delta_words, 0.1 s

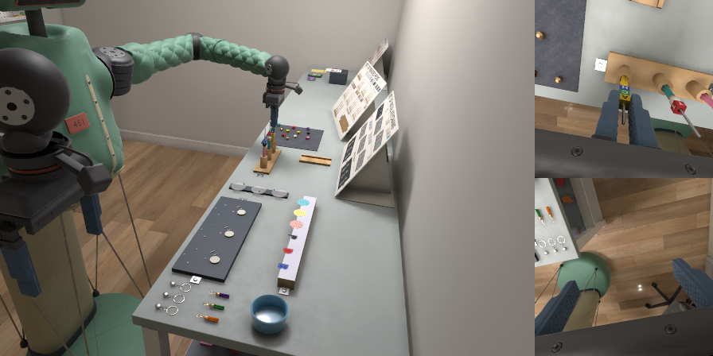R -244 335 387, 0 100 0, -23 0 -97, 110. L 49 532 1402, 0 100 0, -25 0 -97, 12. Base. Camera 1526, 2 48 87, 100 -4 0

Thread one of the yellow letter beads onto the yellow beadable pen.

R right 0 L right 0 open 15 B500500500
